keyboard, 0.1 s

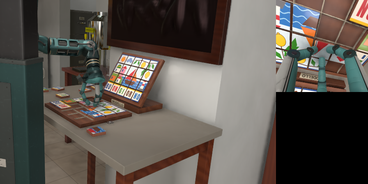R -178 356 1178, 1 100 0, -48 0 88, 26, tips 0 -21 153, 18 11 152, -19 11 152. Base. Camera 1195, 2 24 97, 100 -6 0

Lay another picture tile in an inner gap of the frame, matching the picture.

> a1 r5 w1
